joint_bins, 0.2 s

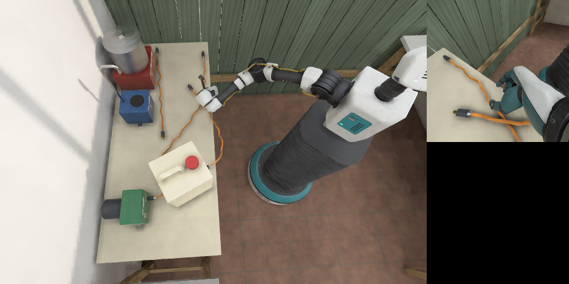R joints -15 65 73 44 -103 -150, 125 -738 883, -16 -65 -75, -87 45 -21, 22, tips 15 21 124, 15 73 125, 6 43 74, -10 40 66, -21 39 59. Torso joints 396. Base. Camera 730 -241 2021, -29 -20 -93, -61 79 2

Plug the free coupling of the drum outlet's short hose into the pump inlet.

128 128 128 128 128 128 59 128 128 128 128 128 128 128 128 128 128 128 128 128 128 128 128 119 102 133
